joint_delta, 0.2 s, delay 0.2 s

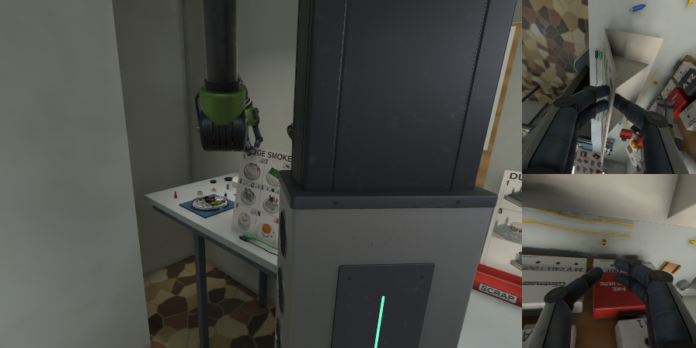R joints -27 10 79 -29 -111 -30, 503 -84 135, 27 -3 -96, 52 84 12, 15, tips 0 -17 146, 12 16 146, -12 15 146. L joints 1 7 108 34 -97 151, 477 148 286, -28 -13 -95, 70 -70 -12, 0, tips 0 9 144, 12 -7 146, -12 -6 146. Torso joints 823. Base. Camera -476 179 474, 96 -6 -27, -6 -100 1

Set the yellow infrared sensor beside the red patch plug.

R498535364502577549500t500500500i500500500m500500500 L500500501501500500500t500487494i500511495m500510495 B500500500
